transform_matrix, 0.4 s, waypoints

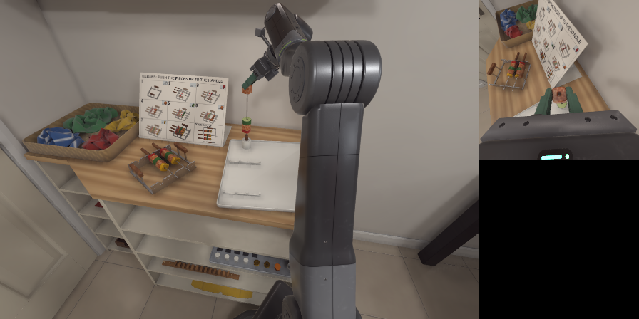R 503 517 411, -10 66 -74, 99 15 0, 28. Base. Head 40 39. Camera -103 57 673, 60 49 -63, 64 -77 0
matrix: -0.114 0.988 -0.103 0.503 0.731 0.154 0.665 0.517 0.673 0.001 -0.740 0.411; gripper: 0.028
base: 0.000 0.000 0.000
head: 0.691 0.681

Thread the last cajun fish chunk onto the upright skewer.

matrix: -0.114 0.988 -0.103 0.503 0.732 0.154 0.664 0.517 0.672 0.000 -0.741 0.347; gripper: 0.018
head: 0.689 0.681
